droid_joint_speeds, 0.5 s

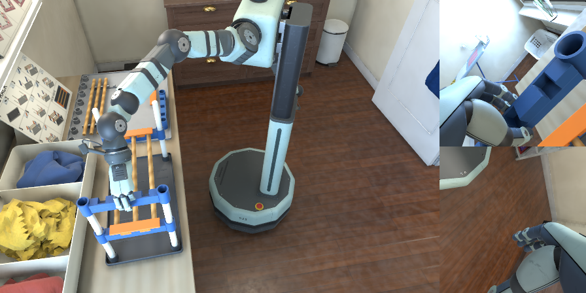R joints -10 3 3 28 35 63 6, -96 -347 558, -15 -52 -84, 96 12 -25, 81, tips 13 -10 103, 18 89 104, 3 90 105, -11 90 102. L joints 133 47 -62 51 9 -45 46, 236 827 1132, -3 2 -100, 47 -88 -3, 23, tips 11 -17 105, 19 -52 105, 2 -53 105, -8 -36 47. Torso joints 825. Base. Camera -125 1214 1854, 18 -65 -74, -97 -26 0

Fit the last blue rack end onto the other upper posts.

[0.00, 0.00, 0.00, 0.00, 0.00, 0.00, 0.00, 0.00, 0.000, 0.000, 0.000, 0.000, 0.000, 0.000, 0.000, 0.000, 0.000, 0.000, 0.000, 0.000, 0.21, -0.28, -0.09, 0.26, -0.01, 0.01, -0.12, 0.43, 0.002, 0.019, 0.000, 0.002, -0.032, 0.000, 0.004, -0.030, 0.001, 0.000, 0.004, 0.014, 0.000, 0.000, 0.000, 0.000]
